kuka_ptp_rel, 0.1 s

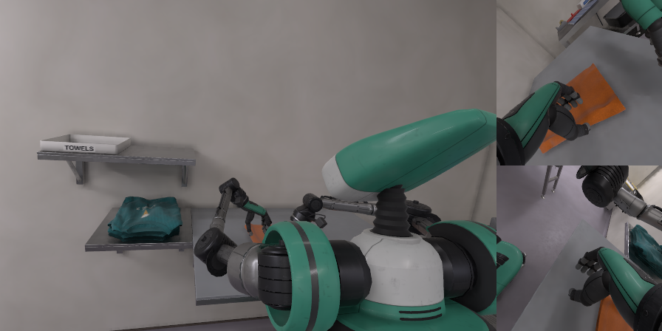R joints 103 26 -87 107 96 -62 -10, 416 81 885, 0 -10 -100, 0 100 -10, 42, tips 14 18 124, 21 76 126, 4 76 126, -13 76 122, -28 78 109. L joints 80 22 -38 58 88 -92 -64, 633 108 893, 0 -13 -99, 0 99 -13, 43, tips 15 -18 124, 21 -76 125, 4 -76 125, -13 -76 122, -27 -78 109. Torso joints 162. Base. Camera -343 409 1354, 95 -23 -19, -22 -97 9

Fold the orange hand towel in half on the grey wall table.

R: PTP_REL {A1 -0.05, A2 -0.93, A3 0.08, A4 -0.82, A5 0.13, A6 -0.18, A7 -0.15}
R: GRIP(43.4)
L: PTP_REL {A1 -0.03, A2 -0.42, A3 -0.23, A4 -0.10, A5 -0.29, A6 0.30, A7 0.22}
L: GRIP(43.3)
